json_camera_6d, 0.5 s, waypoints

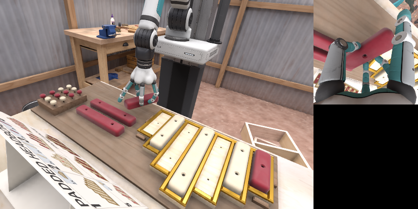R -64 -27 714, -10 83 54, 56 50 -66, 52, tips 0 -33 146, 100 -33 140, 20 28 146, -20 28 146, -94 -30 144. Base. Camera 474, 9 -84 -54
{"arm": {"position": [-0.064, -0.027, 0.714], "rotation": [0.821, -0.243, 0.517, 0.563, 0.497, -0.660], "gripper": 0.052, "thumb": [0.000, -0.033, 0.146], "index": [0.100, -0.033, 0.140], "middle": [0.020, 0.028, 0.146], "ring": [-0.020, 0.028, 0.146], "little": [-0.094, -0.030, 0.144]}, "base": [0.000, 0.000, 0.000]}

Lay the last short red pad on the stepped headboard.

{"arm": {"position": [0.002, 0.018, 0.664], "rotation": [0.588, -0.395, 0.706, 0.804, 0.380, -0.457], "gripper": 0.037, "thumb": [0.000, -0.025, 0.143], "index": [0.100, -0.033, 0.140], "middle": [0.016, 0.021, 0.143], "ring": [-0.017, 0.023, 0.144], "little": [-0.094, -0.031, 0.143]}, "base": [0.000, 0.000, 0.000]}
